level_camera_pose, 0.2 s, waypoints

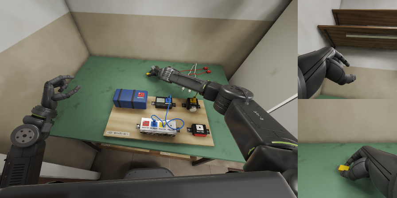R 3 498 579, -68 69 24, 30 -4 95, 3, tips 12 28 105, 13 52 106, 5 37 54, -8 34 49, -18 34 44. L -273 292 291, 68 16 72, 36 78 -52, 15, tips 13 -20 105, 13 -59 105, 6 -37 62, -8 -34 55, -18 -33 50. Base. Head -3 53. Camera 531, 0 80 60, 100 0 0
R501624395432569524530496595003t500500500i500500500m500500500r500500500l500500500 L432573323568516572536578448015t500500500i500500500m500500500r500500500l500500500 B500500500 E500500

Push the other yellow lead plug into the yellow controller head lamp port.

R502616393432569524515482597000t501514496i502486496m500501498r500501499 L432573323568516572536578448014m500501500 E501500
